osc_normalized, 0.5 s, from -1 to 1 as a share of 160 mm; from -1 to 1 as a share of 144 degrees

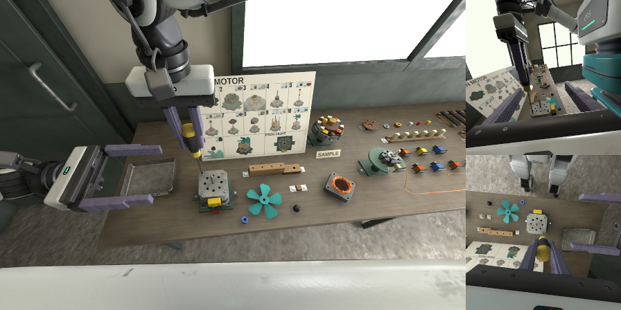R 399 90 1057, 0 0 -100, -3 100 0, 28. L 330 174 1038, 8 -100 -5, -100 -8 0, 112. Base. Head -1 54. Camera 143 -2 1354, 59 -1 -81, -2 -100 0

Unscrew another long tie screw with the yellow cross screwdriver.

[0.006, -0.005, 0.001, -0.002, -0.001, 0.434, 1.00, 0.000, 0.000, 0.000, 0.000, 0.000, 0.000, -0.76, 0.000, 0.000, 0.000, 0.000, 0.000]
